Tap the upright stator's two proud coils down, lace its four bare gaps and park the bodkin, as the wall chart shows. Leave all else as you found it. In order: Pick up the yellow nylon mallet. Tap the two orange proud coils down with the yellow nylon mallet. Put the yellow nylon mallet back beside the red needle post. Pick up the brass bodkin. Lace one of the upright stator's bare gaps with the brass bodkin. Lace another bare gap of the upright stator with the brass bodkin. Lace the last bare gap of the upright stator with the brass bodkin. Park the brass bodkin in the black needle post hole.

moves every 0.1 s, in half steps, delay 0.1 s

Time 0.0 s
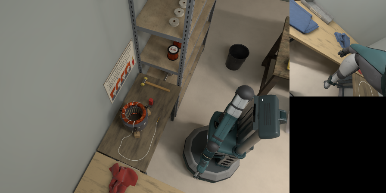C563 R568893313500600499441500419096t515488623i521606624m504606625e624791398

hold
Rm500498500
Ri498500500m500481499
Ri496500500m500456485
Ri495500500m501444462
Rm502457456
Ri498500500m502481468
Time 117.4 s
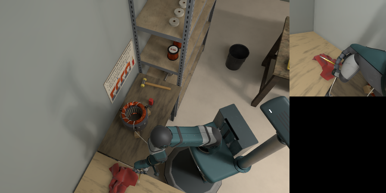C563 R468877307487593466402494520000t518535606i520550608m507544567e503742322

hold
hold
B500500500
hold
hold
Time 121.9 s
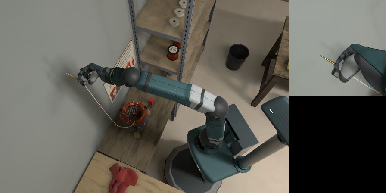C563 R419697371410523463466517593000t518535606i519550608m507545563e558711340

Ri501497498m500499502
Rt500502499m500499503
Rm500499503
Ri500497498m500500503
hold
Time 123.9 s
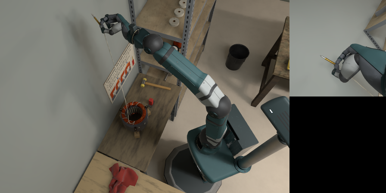C563 R447663417400503499499502600000t518535606i519551608m507545563e561710343

R559494624500526500500
R555496619500524500500
R542496591500518500500
R529496558500512500500
R517496526
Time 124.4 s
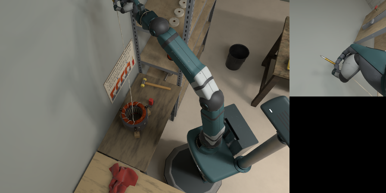C563 R459662444402503518518502598000t518535606i519551608m507545563e556712351

Rt500503498i501496497
R503500503t500502499i501497498m500499501
Rm500499503
hold
Rm500500503
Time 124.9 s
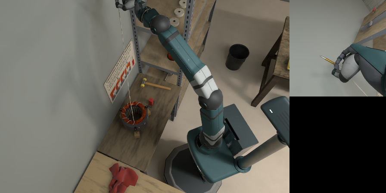C563 R460661446402503519519502598000t518535606i520551608m507544565e555712352

hold
hold
hold
hold
hold
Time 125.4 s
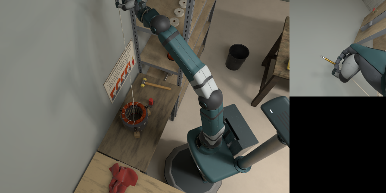C563 R460661446402503519519502598000t518535606i520551608m507544567e555712352

R500558494510498480500
R501616489521496460500
R503644482526494450500m500499501
R503646482524494450500i500496498
R499648485524492450500t500503498i500496497m500500499
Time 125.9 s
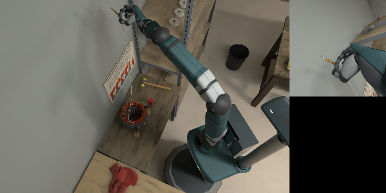C563 R461685443405526519515483597000t518535606i520551608m507544567e561711345

R498648486522490451500t500504498m500501498
R497648484522488451500i501495497m500500497
R499648484520488451500t500505497m500500497
R499646484521486453500m500501497
R497646484519484454500
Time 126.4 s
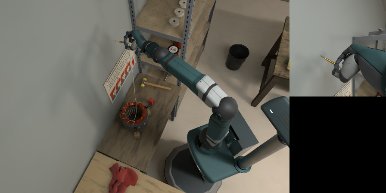C563 R461724440422559520494461592000t518535606i519550608m507544564e566710339

R496648482519482454500t500504498
R496650482517482456500
R497650484517480456500
R497650484516480459500t500502499i501497498m500499501
R496650482516478459500m500499502
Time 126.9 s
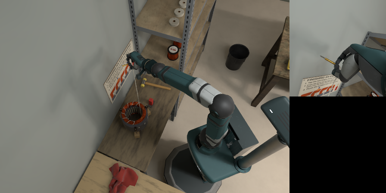C563 R462764436446581522463454580000t518535606i519551608m507545563e564710342

R498650480514478460500m500499503
R499650477513476462500m499500503
R499650477514476464500
R499650477514474464500m500500502
R497650478512474465500
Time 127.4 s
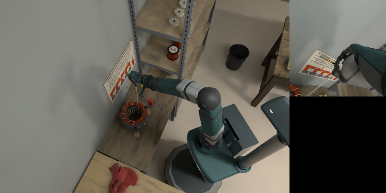C563 R463803431471592526433461564000t518535606i520551608m506544566e553713352

R498652480510474465500
R498652482510472465500
R499652484510472465500
R498652486510472467500t500503498i500496497m500500499
R495650491508472468500t500504498m500500498
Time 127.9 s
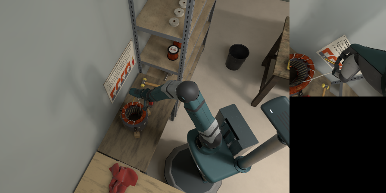C563 R463843427494595531411481541000t518535606i520551608m507544567e534723367

R496652495507472468500i501495496m500500497
R497652497507472468500t500505498i501494496m500500497
R497644497505472471500
R497592497503482482500m500501498
hold
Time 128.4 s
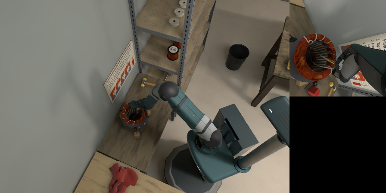C563 R463881426512592538402505518000t518535606i519550608m507544564e515746381

R501500497
Rt500503498i501496497
Rt500502499i501497498m500499502
Rm500499503
R498498501m500499503
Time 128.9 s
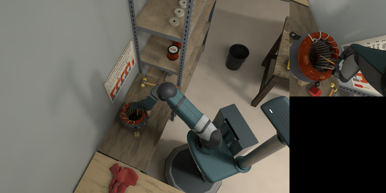C563 R463882426512592538402506517000t518535606i519551608m507545564e513750383

Rm500500503
hold
hold
hold
hold
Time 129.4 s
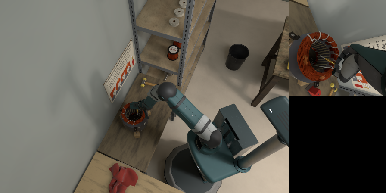C563 R463882426512592538402506517000t518535606i520551608m507544567e513750383

hold
hold
hold
hold
hold
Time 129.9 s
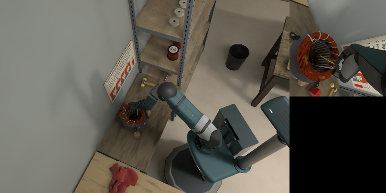C563 R463882426512592538402506517000t518535606i520551608m507544567e513750383

hold
hold
hold
hold
R491512497499492490500
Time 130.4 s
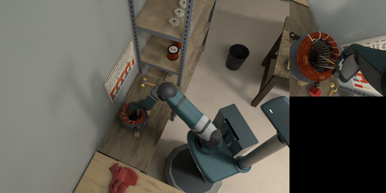C563 R463882426512592538402506517000t518535606i520551608m507544567e513750383

R482524495496484482500
R482534495494488483500
R488538495492496488500
R494536494488502489500
R495532491484506488500
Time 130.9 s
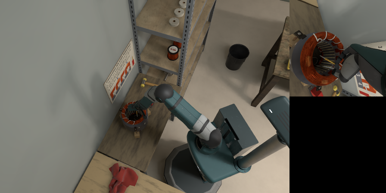C563 R460889425520592535402518509000t518535606i520551608m507544567e510755383

R496528489480508483500
R496524487477510480500
R498518488479510481500
R499512490482508485500
R501510489484508484500
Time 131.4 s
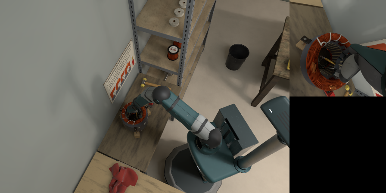C563 R460896422536592517407534512000t518535606i520551608m507544567e506762384

R501508489484508484500
R501510489484508484500
R501510489486508483500
R503512489486508483500
R503512489486508483500
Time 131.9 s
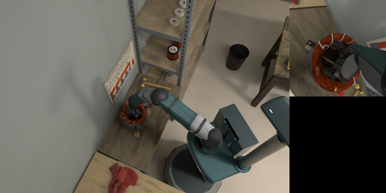C563 R461898418550587502414549513000t518535606i520551608m507544567e504767385

R502512487486510483500
R501512485486510482500
R503512484486510482500
R503514484486510482500
R503514484485512480500
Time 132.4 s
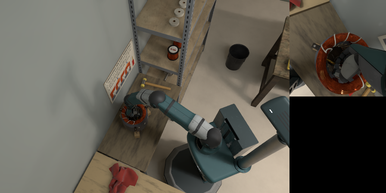C563 R462901414562577487424564513000t518535606i520551608m507544567e501776386

R503514484484514476500
R502514487485514473500
R502514487486514475500
R503510491491508484500
hold
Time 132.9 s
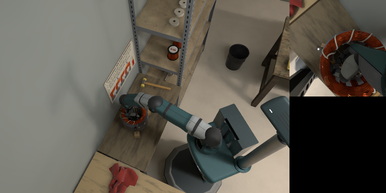C563 R464904410575559470441580512000t518535606i520551608m507544567e499792386

hold
hold
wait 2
R502500499
hold
hold
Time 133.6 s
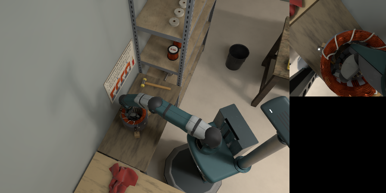C563 R464904409575559470442581511000t518535606i520551608m507544567e499794386

hold
Rt500501500i500498499
Rt501500500i500499500
Rt500498500i500502500
Rt500495501i500504500
Rt499493501i499512500m500500502
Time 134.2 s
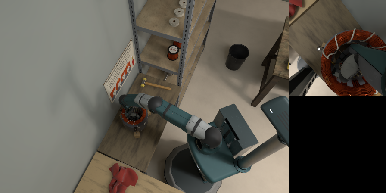C563 R464904409575559470442580511000t518534606i520551608m507544567e499794386

Rt500497500i499510500m500499504
Ri499506500m500499505
Rm499500504
R499502498m499500503
hold
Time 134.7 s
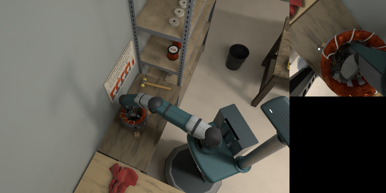C563 R464904409575559470442581511007t518530606i519561608m507543572e499794386

R498502501m500500501
R498502501
hold
R499502498t500501500
R500500506503504503500
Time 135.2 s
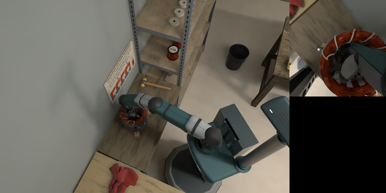C563 R464905410575558470442581511007t518530606i519561608m506544574e499795386

R501498516506510506500
R502500527509512510500
R504508530508506510500t500502500
R503514528505500509500
R502518518504498507500
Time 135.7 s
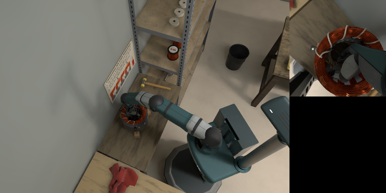C563 R464905414570564468438576519006t518531606i519561608m506544574e501793388

R499514511504498505500
hold
hold
hold
R511500501496500495500
R520502502490500489500
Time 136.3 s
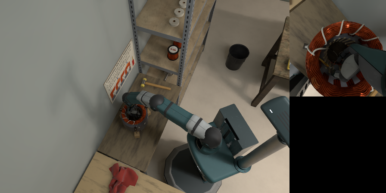C563 R464908417568567471435574519005t518533606i519561608m506544574e501794389

R521504500487500485500
R517504494487498485500
R511504490487498485500
R506504487489500487500
R502502487
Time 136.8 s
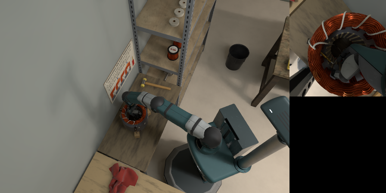C563 R468909416575556465444582511005t518533606i518561608m506544574e502803390

R497500490
R493500492502500499500
R489502491
R486500490503500501500
R484500490503500501500
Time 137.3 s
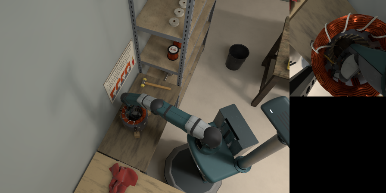C563 R467909413577553464447584510005t518533606i519561608m506544574e502807388

R487498492503500501500
R489500491
hold
hold
R500500500
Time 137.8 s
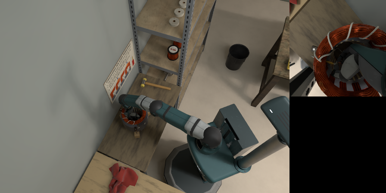C563 R464909411577554465447584511005t518533606i519561608m506544574e500807387

hold
hold
hold
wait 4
R499500496504508501500
R496500493509516501500
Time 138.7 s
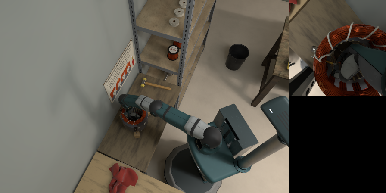C563 R464909411577554465447584512005t518533606i519561608m506544574e500807387

R495498491511520501500
R494498489509520501500
R495500491509518501500
R495500491509516501500
R498500494504512501500
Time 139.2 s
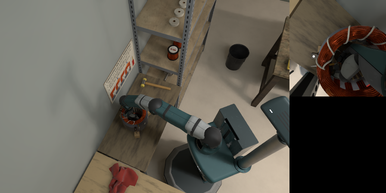C563 R462909409569558457449582527005t518533606i518561608m506544574e499800386

hold
hold
hold
R495472516t500499500i499501500
R488442529
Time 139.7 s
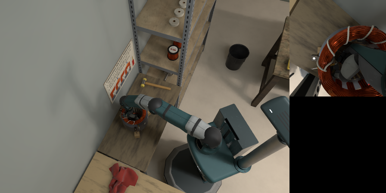C563 R462909408568558456450581530005t518533606i518561608m506544574e499798386

R490420526501504502500
R498414513504512501500
R503412501511532501500
R507416496519554500500
R508432493522568503500
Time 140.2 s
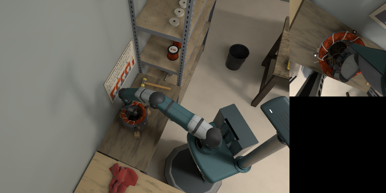C563 R461888412560562449455579542006t518532606i518562608m506544574e501782387

R508450493523574505500
R507464489523582507500
R506470487523588512500
R507476483522590516500
R509484476519590519500
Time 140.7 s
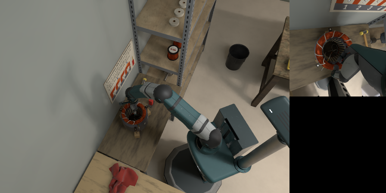C563 R461877409511577437495564577006t518532606i518562608m506544574e508757384

R513498462516590524500
R521510447514592529500
R531522427507592535500
R539532414502590539500
R539540418496584539500
